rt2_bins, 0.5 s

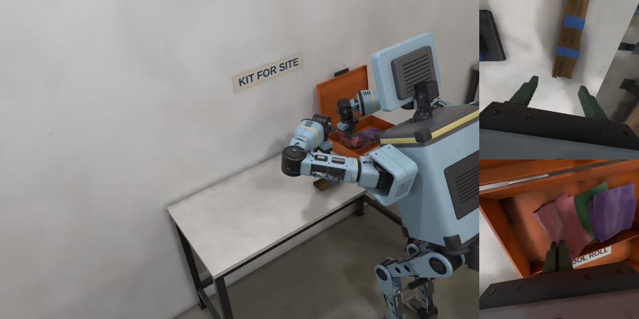R 597 -88 82, 1 -25 -97, 5 -97 25, 4. L 452 232 147, 0 1 -100, -100 2 0, 76. Base. Camera -715 1165 1213, 76 -33 -56, -48 -87 -13

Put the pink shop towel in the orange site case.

0 127 147 103 118 128 128 241 128 128 128 128 128 128 78 128 128 128
